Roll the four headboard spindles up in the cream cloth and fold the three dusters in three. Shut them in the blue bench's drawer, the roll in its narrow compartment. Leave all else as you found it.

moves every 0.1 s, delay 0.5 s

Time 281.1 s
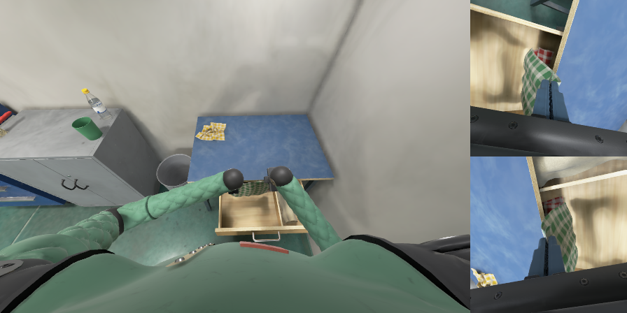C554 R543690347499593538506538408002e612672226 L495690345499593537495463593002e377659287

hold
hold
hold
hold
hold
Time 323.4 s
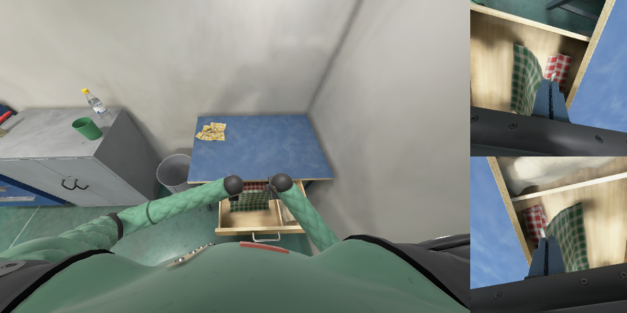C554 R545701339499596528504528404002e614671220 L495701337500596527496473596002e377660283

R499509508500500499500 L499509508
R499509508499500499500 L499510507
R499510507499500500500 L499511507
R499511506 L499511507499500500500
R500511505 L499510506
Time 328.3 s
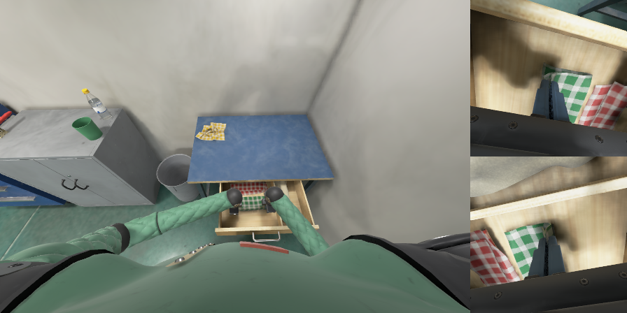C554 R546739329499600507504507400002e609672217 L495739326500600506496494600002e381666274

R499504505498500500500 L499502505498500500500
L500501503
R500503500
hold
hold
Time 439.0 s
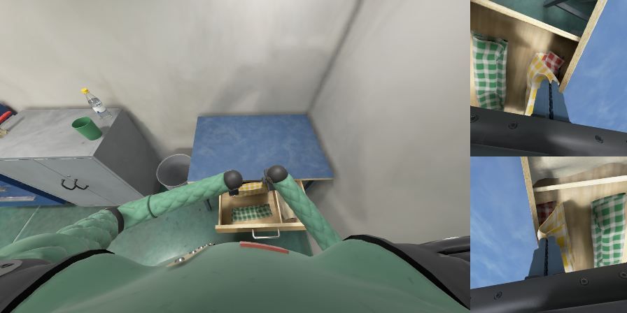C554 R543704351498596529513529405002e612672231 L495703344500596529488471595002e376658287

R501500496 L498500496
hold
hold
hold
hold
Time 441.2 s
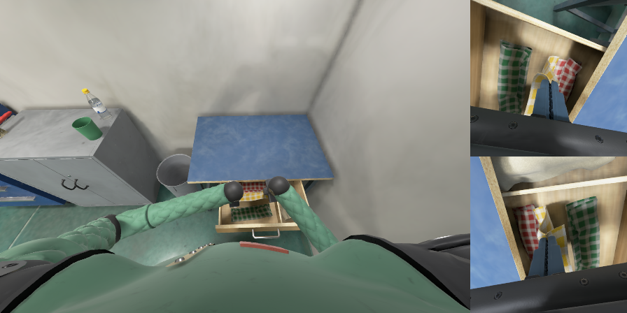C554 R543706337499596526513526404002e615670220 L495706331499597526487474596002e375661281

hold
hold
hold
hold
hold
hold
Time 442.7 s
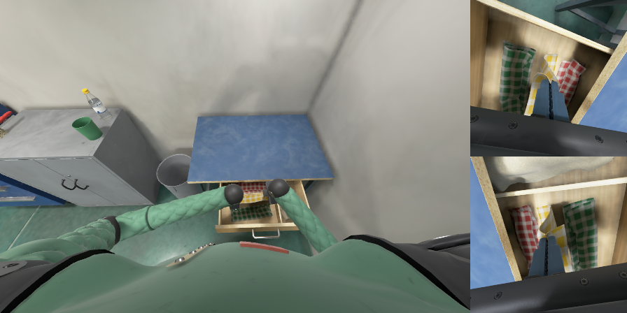C554 R544710335499597526514526404002e616669218 L495709329500596526486474596002e375661280

R501507495501500499500e499500496 L498507493501499501500
R501506496e500500497 L497506494
R501505498501500500500 L497506496
R501504501502500500500 L498505500501500500500
R501504504 L498505503
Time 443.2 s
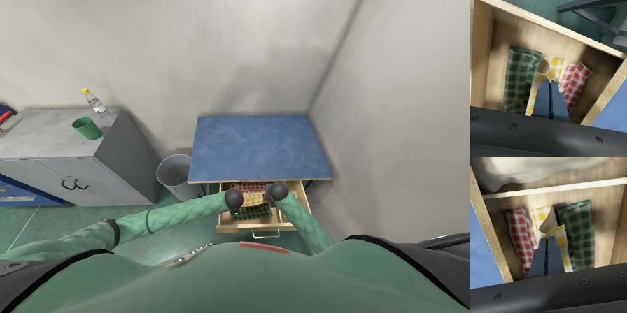C554 R544714333499597526514526404002e616669216 L495714326500597526486474596002e375662277

R500504507502500499500 L497504506501500501500
R500503510 L496503509502500501500
R500503511502500499500 L497503510
R500503511 L497504510502499501500
R501504509502500500500 L497505509
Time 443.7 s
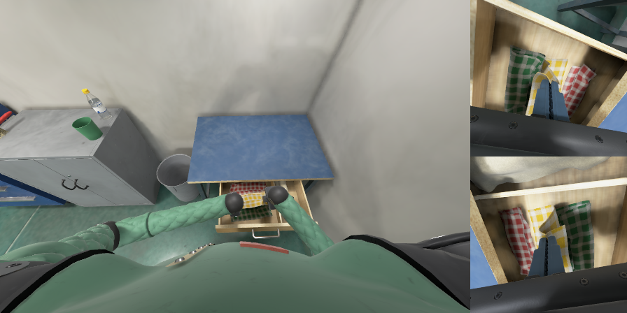C554 R544718332498596528514528405002e616668213 L496717325500596528486472595002e375663275

R501505509 L497505509501500501500
R501505509502501499500 L497505508501500501500
R501505509502501499500 L497506508502500500500
R501507509 L497507508
R501507509502500499500 L497507508502500501500
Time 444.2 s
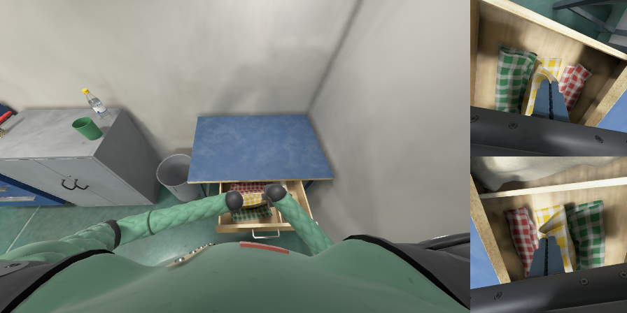C554 R543720337498595531515530406002e615669216 L495720329499595531486469594002e375662276

R501507509502500499500 L498508509
R501508508e494504505 L498508509
R501509508502500500500 L497509508501499501500
R501508508 L497508507502499501500
R501504505 L498505504
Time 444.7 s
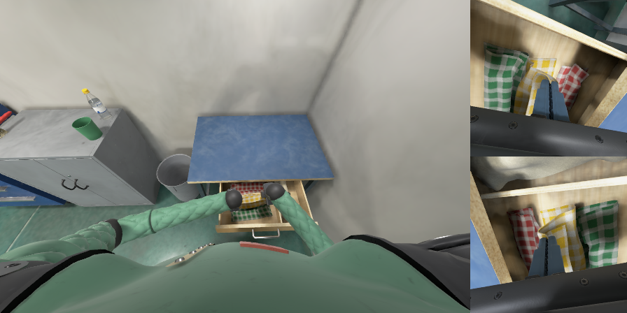C554 R543724342498594533514533407002e614670219 L495724334500594533486467593002e376662277

R501500502
L498499500500500500500
R501499500
L497499499
hold
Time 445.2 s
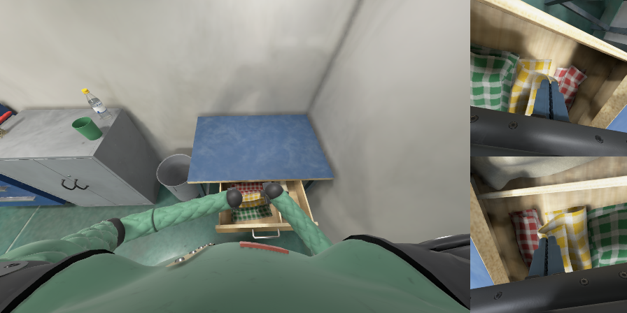C554 R543729346498594535514535407002e612671220 L495728338499593536486465592002e377663278

hold
hold
hold
R501502503 L498502504500500501500
R501505505501501499500 L497506509
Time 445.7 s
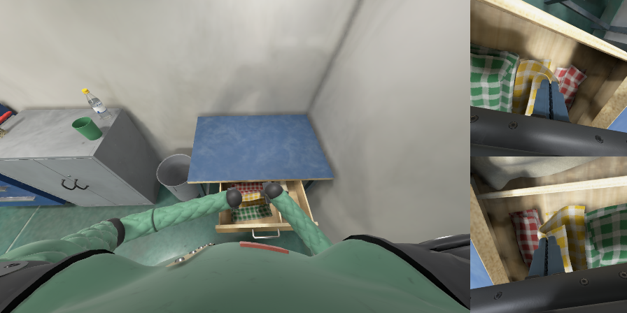C554 R543729346498594535514535408002e612672221 L495728339500593536486465592002e377663278

R501507506 L497507511
R501506505 L497507509500500501500
R501505505500501500500 L498506507
R501505503 L497506506500501501500
R501505502 L497506504
R501505501 L498505502
R501505500498501499500 L498505500498500501500
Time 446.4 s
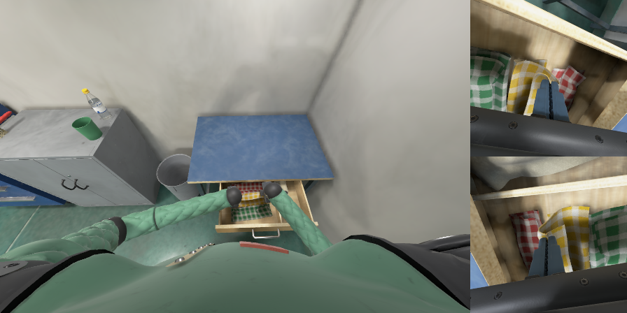C554 R543731348498593536514536408002e611672222 L495731342500593536486465593002e378663279

R501504499496501499500 L498505499496500501500
R501503498495500499500 L498504498495500500500
R501503498496500499500 L498503498495499500500
R501503497496500499500 L498503498495499500500
R501503497495500499500 L498504497495500500500
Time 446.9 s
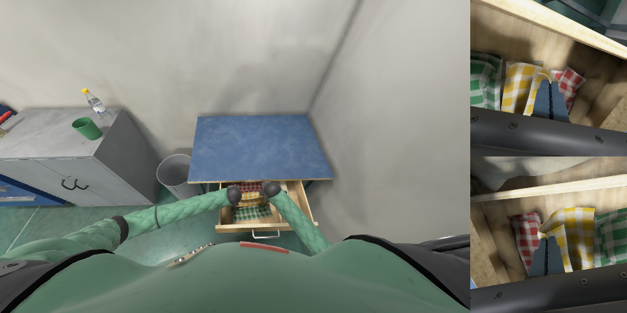C554 R543735350498593535513535407002e610673223 L495734345500594535488465593002e379663280

R501503496494500499500 L498504495495500500500
R501504495494500499500 L498503494495500501500
R501504493495500499500 L499503492494500501500
R502503493495500499500 L499503491494500500500
R501503494494500499500 L498504492494500500500
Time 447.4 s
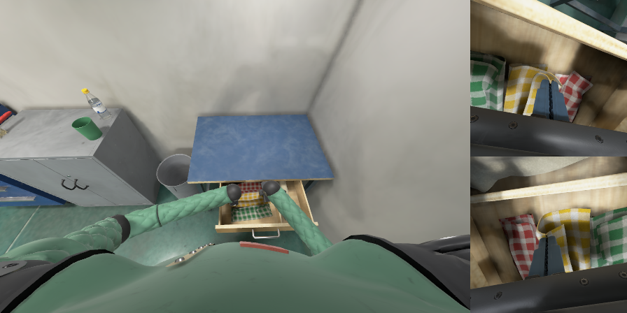C554 R543737349499596528513528405002e609674226 L494737344500596527487473595002e380663281

R501503495494500499500e494503507 L498504494494500500500
R501503497495500499500 L498503496495500501500
R501503499496500499500 L498503498496500501500
R501503500497500499500 L498503500497500501500
R501503501497500500500 L497503501497500500500
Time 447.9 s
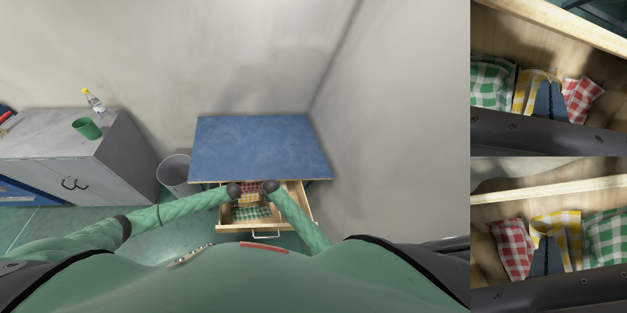C554 R543740346499598518513518402002e608674228 L495739340500598518488482598002e381663281

R500502502497500500500 L497503502497500500500
R500502503497500499500 L498503502497499500500
R501501502
L498500500499500501500
hold
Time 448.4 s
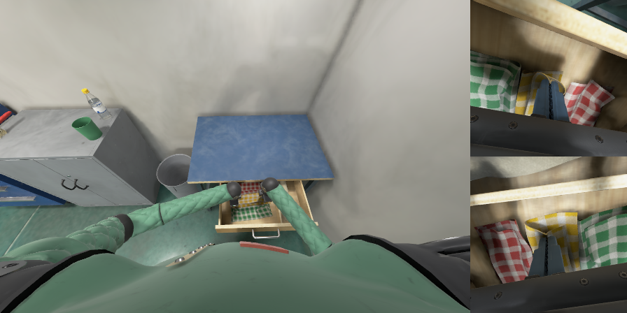C554 R543742345499599511513511401002e607675230 L495742339500599511488490599002e382664282

hold
hold
R501502500499500499500 L498502500499500500500e501498506
R501504501498501499500 L498505500498500500500
R501504501497500499500 L497505500497500501500
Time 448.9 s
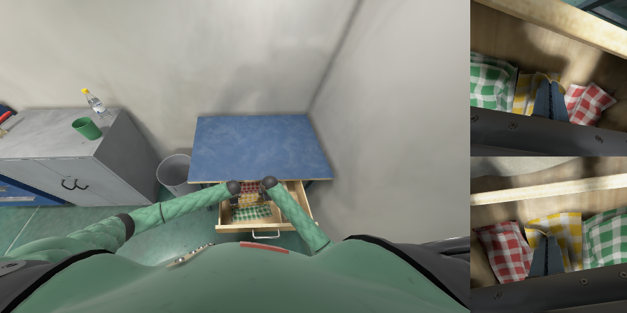C554 R543743346499600507513507401002e606675233 L495743340500600507487493599002e383664282

R501503500498500499510 L498503500497500501510
R501501499498500499506 L498501499498500501506
R500500497 L498501497499500500510
R500500496 L499501496
R500500496500500500507 L500500496499500500511
R500500496 L500500495
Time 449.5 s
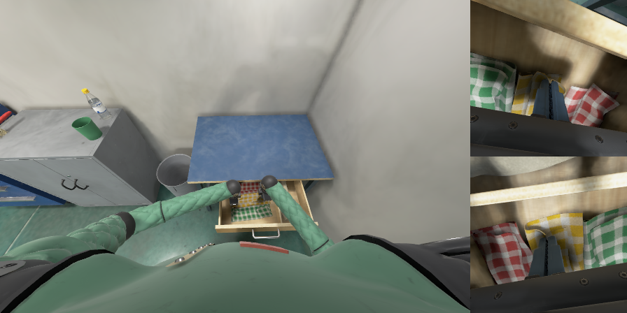C554 R543744347500600505513505401002e605676235 L495744340501600505487495599002e384663284

R500500495499500500518 L500500495499500500506
R499500494 L500500494
R499500494499500500506 L501500494500500500506
R500500494 L500500494
R500500495500500500506 L500500495499500500507
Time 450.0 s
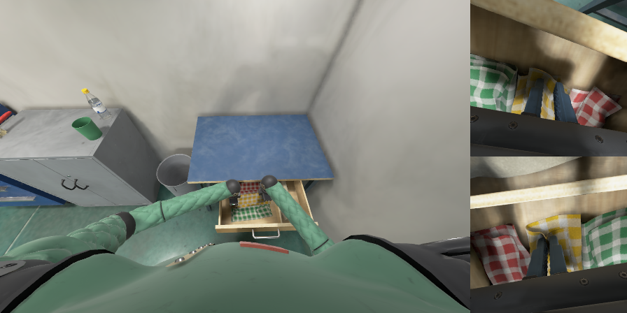C554 R543745346500600503513503401006e605676235 L494745340500600503487497599017e384663284

R499500496 L500500496
R499500497499500500500
L500500498
hold
hold
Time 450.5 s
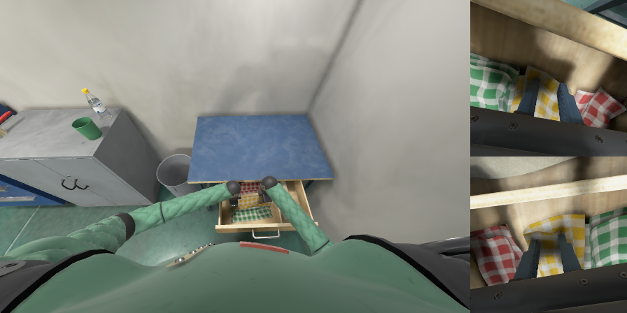C554 R544745343500600502513502401029e605675234 L494745337500600502487498599028e383664283

hold
R499500500 L500500501
R499500502 L500500503
R499500503501500500500 L500500504501500500497
R499500504 L500500504501500500509
R499499504 L500500505
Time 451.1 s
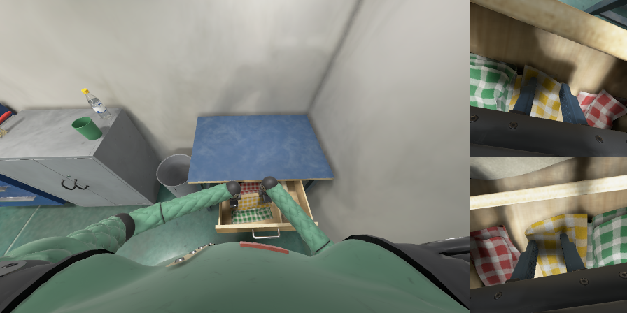C554 R544745343500600501513501401035e605675233 L494745336500600501487499599035e383664283

R499500504 L500500505
R499500503
hold
hold
hold
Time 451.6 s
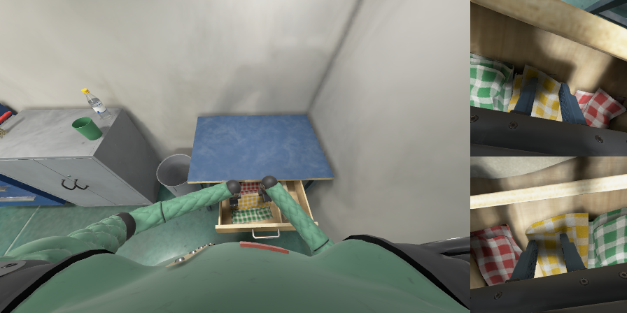C554 R543745344500600501513501401035e605676235 L494745338500600501487499599035e384664284

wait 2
R500498500 L500499499
R500497499501500500500 L500497499501500500500
R500494499 L500494499
R499491499501500500500 L500492499501500500500
R499489499502500500500 L500489499
R499488498502500500503 L500488499501500500503
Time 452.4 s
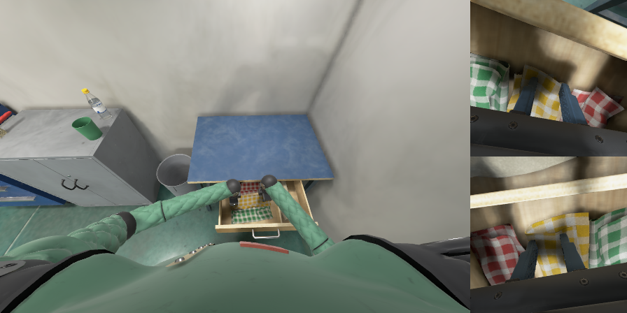C554 R543745345500600501513501401035e605676236 L494745339500600501487499599035e384663284

R500486497502501501500e499500496 L500485499503501500500
R500483496503502501504 L501483498504503500500
R500478494503503500500 L503478496503503500500
R501474493503503500500 L504475494503503500503
R501469491504503500500 L506470493504503500500
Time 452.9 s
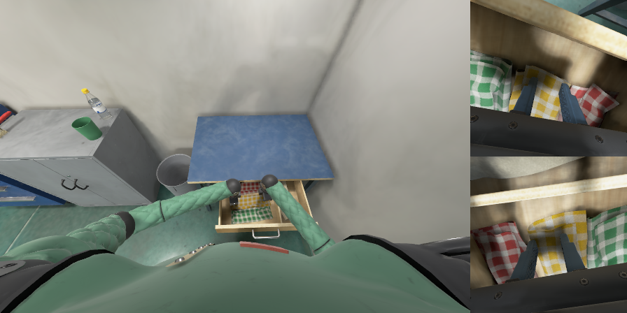C554 R543741345500600504513504401035e606675234 L494741339500600503487497599035e383663284

R501466489504503500503e503498489 L507466492504503501500
R501462487503503500500e503498488 L509462490503503501500
R500462488503503501500e503498491 L509463490503503501500
R500476492 L505477493
R500491497 L501492497
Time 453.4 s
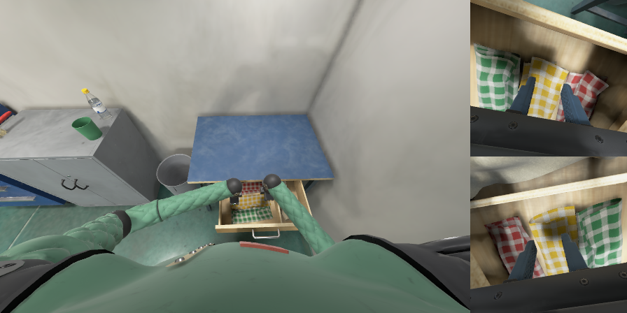C554 R544730343500600509508509401039e608674230 L496731337500600509492491599041e381661285

hold
hold
hold
hold
R499499498 L499498498
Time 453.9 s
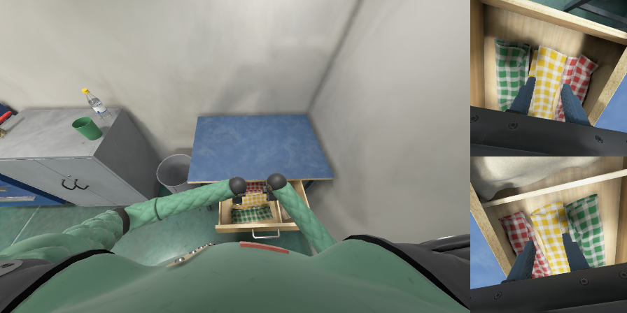C554 R544715338499599514504514401042e610673224 L499715334499599514496486599041e380660288

R498499498
R498499499
L499499499
hold
hold
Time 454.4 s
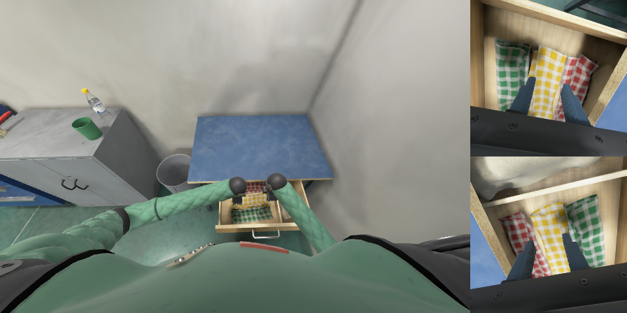C554 R544715338499599514504514401042e610673223 L499715334499599513496487599041e380660287

R501491500501500500504 L505493490502500500500
R502484502502501500509 L511487482504501500500
R504481503503501500500 L515484477505501500500
R505482503503501500512 L514486478504501500500
R505482504503501500500 L515488478504501500500
R505483505502502500504 L515489479504501501500
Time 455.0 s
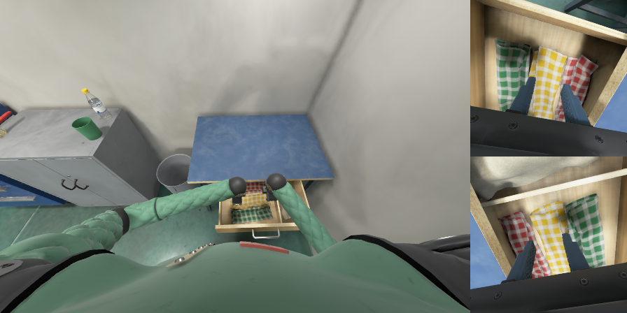C554 R544715338499599514504514401042e610673224 L499715333499599514496486599041e380660287

R506484505502502500500e499500503 L516492479504501501500
R507485505502501500504e500500503 L517495478504500500500
R507486505502502501500 L518497476504500500500
R509485506502503501504 L520499475503500500500
R510486506501503501500 L521500475503500500500
